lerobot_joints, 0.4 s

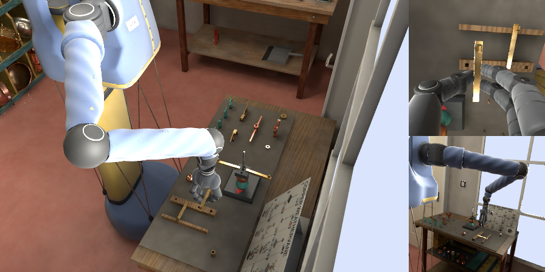R joints 87 63 -117 114 -65 -11 -37, 570 -428 122, -5 0 -100, -100 8 5, 6, tips 0 -15 176, 15 13 178, -15 14 178. Torso joints 907. Base. Camera 887 -1279 1413, -24 66 -72, 95 32 -3
{"j1.pos": 87.0, "j2.pos": 63.1, "j3.pos": -117.4, "j4.pos": 114.0, "j5.pos": -64.6, "j6.pos": -11.0, "j7.pos": -37.0, "grip.pos": 4, "thumb_x.pos": 0.0, "thumb_y.pos": -14.7, "thumb_z.pos": 175.8, "index_x.pos": 15.2, "index_y.pos": 13.3, "index_z.pos": 178.0, "middle_x.pos": -15.2, "middle_y.pos": 13.9, "middle_z.pos": 177.6, "t1.pos": 907.3, "forward.pos": 0.0, "left.pos": 0.0, "turn_left.pos": 0.0}

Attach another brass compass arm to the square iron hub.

{"j1.pos": 90.2, "j2.pos": 55.3, "j3.pos": -113.8, "j4.pos": 111.7, "j5.pos": -69.7, "j6.pos": -5.9, "j7.pos": -29.7, "grip.pos": 0, "thumb_x.pos": 0.0, "thumb_y.pos": 6.9, "thumb_z.pos": 165.1, "index_x.pos": 15.2, "index_y.pos": -4.6, "index_z.pos": 170.2, "middle_x.pos": -15.2, "middle_y.pos": -3.3, "middle_z.pos": 170.2, "t1.pos": 905.8, "forward.pos": 0.0, "left.pos": 0.0, "turn_left.pos": 0.0}
